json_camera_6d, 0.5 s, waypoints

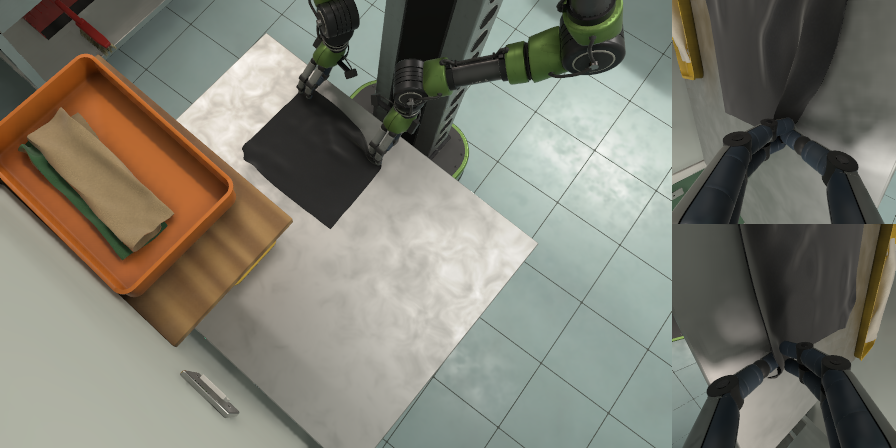R -69 -327 1445, -48 63 61, -50 38 -78, 0, tips 0 -11 146, 12 4 146, -12 6 148. L 98 -160 1396, -43 68 60, 55 -33 77, 0, tips 0 5 144, 12 2 145, -12 -4 147. Base. Camera 2141, 0 -28 -96
{"right": {"position": [-0.069, -0.327, 1.445], "rotation": [0.720, 0.682, -0.128, -0.497, 0.378, -0.781], "gripper": 0.000, "thumb": [0.000, -0.011, 0.146], "index": [0.012, 0.004, 0.146], "middle": [-0.012, 0.006, 0.148]}, "left": {"position": [0.098, -0.160, 1.396], "rotation": [-0.720, -0.655, 0.231, 0.549, -0.333, 0.767], "gripper": 0.000, "thumb": [0.000, 0.005, 0.144], "index": [0.012, 0.002, 0.145], "middle": [-0.012, -0.004, 0.147]}, "base": [0.000, 0.000, 0.000]}

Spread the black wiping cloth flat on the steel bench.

{"right": {"position": [-0.065, -0.330, 1.446], "rotation": [0.721, 0.681, -0.129, -0.497, 0.379, -0.780], "gripper": 0.000, "thumb": [0.000, 0.017, 0.131], "index": [0.012, -0.015, 0.136], "middle": [-0.012, -0.019, 0.135]}, "left": {"position": [0.100, -0.163, 1.397], "rotation": [-0.720, -0.655, 0.231, 0.549, -0.333, 0.767], "gripper": 0.000, "thumb": [0.000, -0.018, 0.130], "index": [0.012, 0.017, 0.136], "middle": [-0.012, 0.016, 0.136]}, "base": [0.000, 0.000, 0.000]}
